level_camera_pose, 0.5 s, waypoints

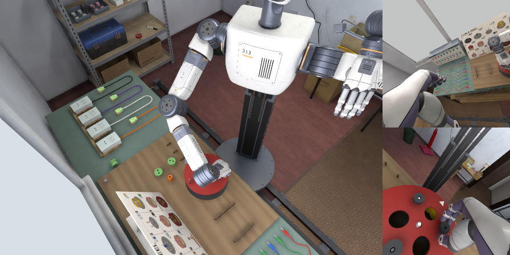R 48 1074 501, 0 100 0, 63 0 78, 22, tips 15 27 124, 24 64 125, 6 64 125, -10 40 66, -21 39 60. L 422 609 523, 0 100 0, 46 0 89, 96, tips 15 12 123, 21 -106 124, 4 -106 125, -13 -107 122, -28 -104 102. Base. Camera 1177, -5 81 58, 100 7 0
R512769375500600500563500578022t500500500i500500500m500500500r500500500l500500500 L605652381500600500546500589096t500500500i500500500m500500500r500500500l500500500 B500500500

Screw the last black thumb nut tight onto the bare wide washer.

R512769375500600500589500545003t502524492i498489497m500489495r500500495l501500496 L606652381
